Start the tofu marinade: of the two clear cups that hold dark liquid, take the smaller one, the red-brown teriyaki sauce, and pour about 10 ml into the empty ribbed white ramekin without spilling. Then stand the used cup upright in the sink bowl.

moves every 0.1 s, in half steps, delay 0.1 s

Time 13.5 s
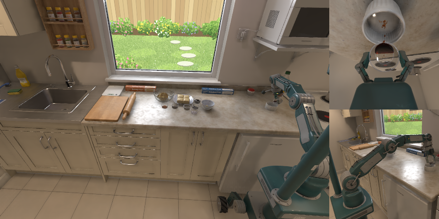C534 R736671534539591488529500596062

R500500498496500487500
R500500498496500487500
R498498498498500490500
R496498497498500490500
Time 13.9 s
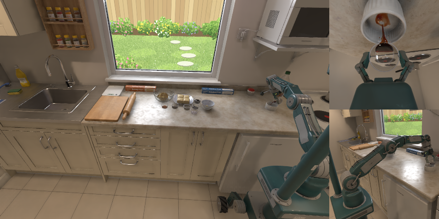C534 R736672534547587486529500596062

R498498498496500487500
hold
hold
hold
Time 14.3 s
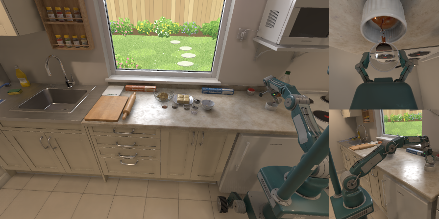C534 R735672534553583484529500596062

hold
hold
hold
hold
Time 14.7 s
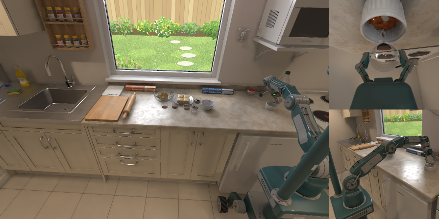C534 R736672534553583484529500596062

R500496498502500502500
R503494496506500515500
R507490495510500530500
R509488495511500536500
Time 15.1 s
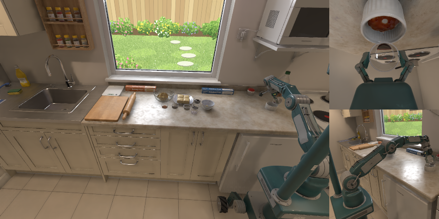C534 R736672534547587486529500596062

R505488497511500536500
R505490497511500536500
R505492497511500536500
R505494497511500536500
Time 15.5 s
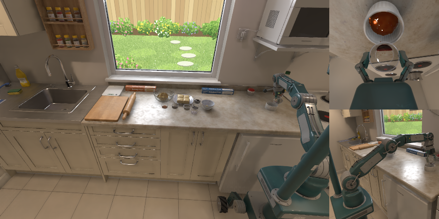C534 R737670534525597493529500596062

R505494497511500534500
R503496496507500521500
hold
hold
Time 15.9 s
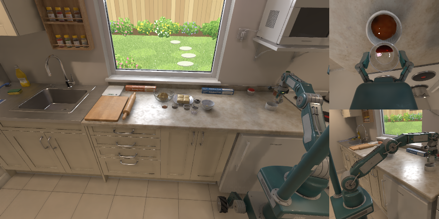C534 R737669534502600499529500596062

R500496498500500500500
hold
hold
hold
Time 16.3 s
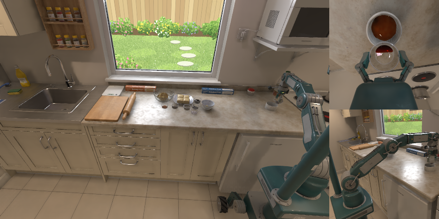C534 R737669534502600499529500596062

hold
hold
hold
R498496498502500502500
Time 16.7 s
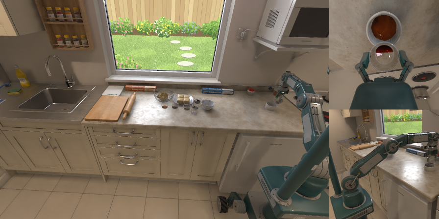C534 R737669534502600499529500596062

R492492497503500509500
R483488495506502517500
R469480493510502530500
R457472491512504540500
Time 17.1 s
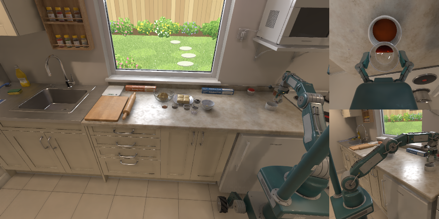C534 R735668533495600501529500596062

R439468489515506547500
R421470486517508547500
R401476483515510537500
R387484483509510524500
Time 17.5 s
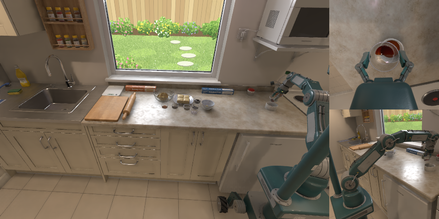C534 R720662531462591514535500594062

R382488480504512513500
R382492480503512509500
R382494480503512507500
R382494480503512507500
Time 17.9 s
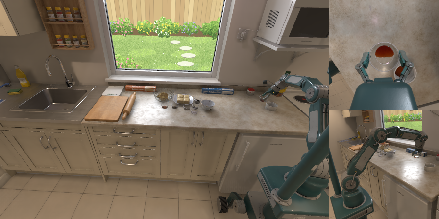C534 R697661528455587521542500591062

R382494478505512507500
R384494478505512507500
R390494481503512507500
R399494483503510507500
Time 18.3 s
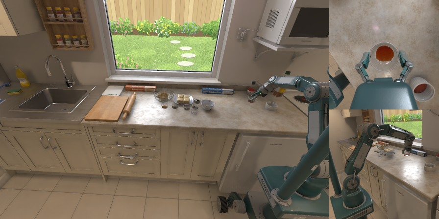C534 R671660524453584527550500586062

R423494486503508505500
R451494491502506502500
R477496494
hold
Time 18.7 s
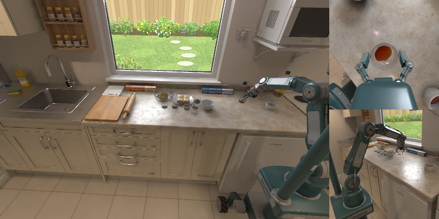C534 R653660521453582532556500583062

hold
hold
hold
hold
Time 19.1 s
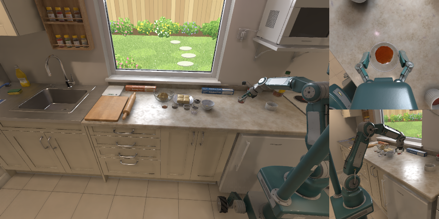C534 R653660521453582532556500583062

R504496499
hold
R505496497
hold
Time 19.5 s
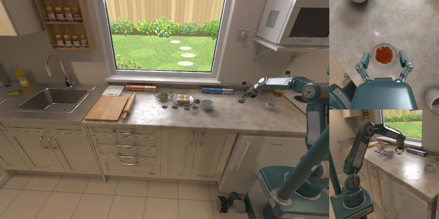C534 R653660521453582532556500583062

hold
hold
hold
B500502500
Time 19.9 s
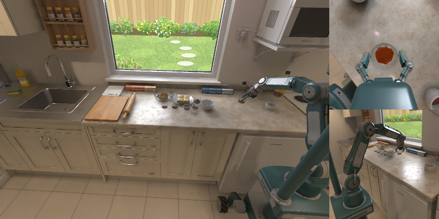C534 R653660521453582532556500583062

B500506500
B500512500
B500518500
B500524500
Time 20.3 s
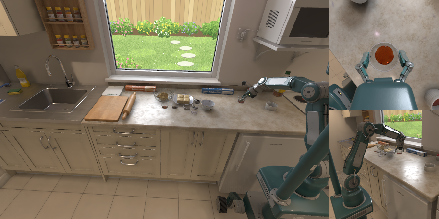C534 R651660521452582532556500583062

B501529500
B501534500
B501538500
B500542500
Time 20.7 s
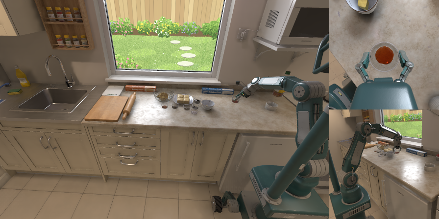C534 R639660523452582532556500583062

B500547500
B501552501
B501555501
B501558500
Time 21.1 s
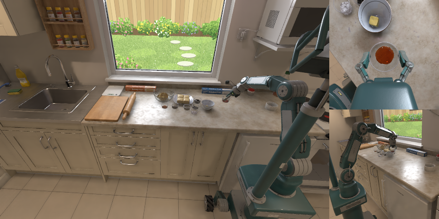C534 R615660524452582532556500583062

B501562500
B501565500
B501567500
B501569501
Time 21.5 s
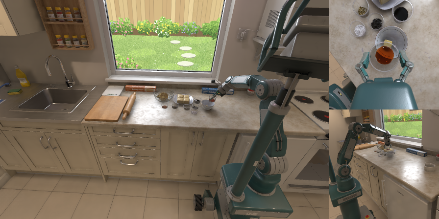C534 R591660526452582532556500583062

B501571501
B501573500
B501574500
B502574500
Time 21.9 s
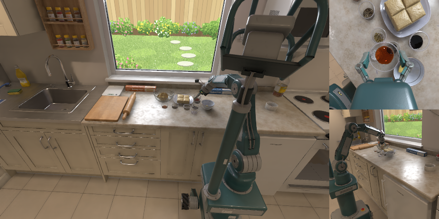C534 R560660529452582532556500583062

B502574500
B501573501
B500572501
B501571500
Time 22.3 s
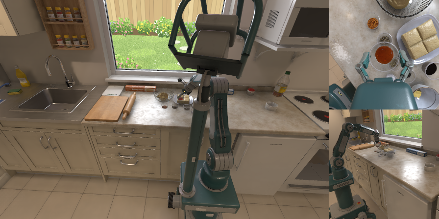C534 R527660531452582531556500583062

B501570500
B501568500
B501566500
B501563501
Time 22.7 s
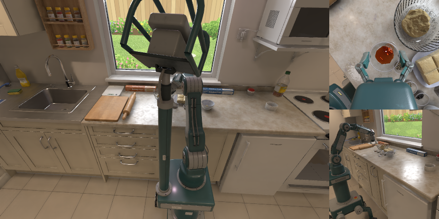C534 R496660534453582531555500583062

B501559501
B501556500
B501552500
B501548500
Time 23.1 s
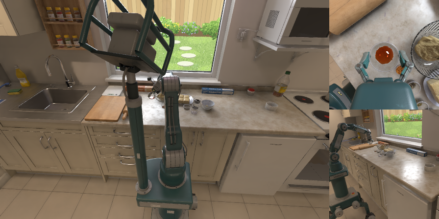C534 R470660536453582531555500583062

B501544500
B501539500
B500535500
B500530500
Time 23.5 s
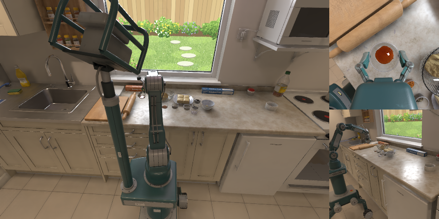C534 R448660538453582531555500583062

B500524500
B501519500
B500514500
B500508501
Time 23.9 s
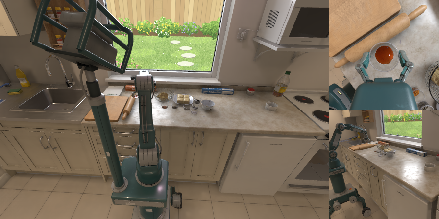C534 R439660538453582531555500583062

B500503501
B500503500
B500508500
B500514500
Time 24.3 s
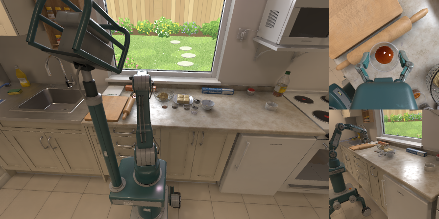C534 R437660538452582531555500583062

B501521500
B501526500
B500530500
B500535500
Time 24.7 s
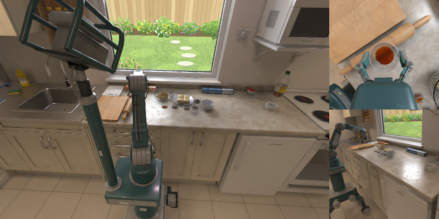C534 R429660539452582531555500583062

B501539500
B501544500
B501548500
B501553500
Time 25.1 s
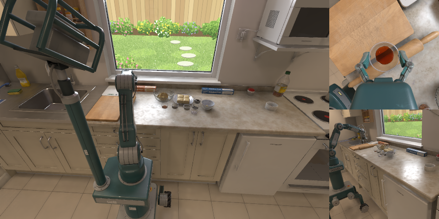C534 R409660540452582531555500583062

B501556500
B501560500
B501563501
B501566501
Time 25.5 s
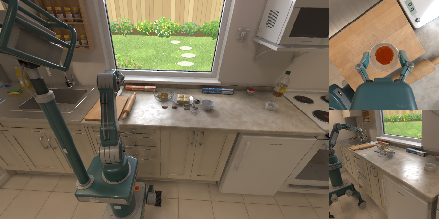C534 R387660542452582531555500583062

B501568500
B501569500
B501571500
B501573500
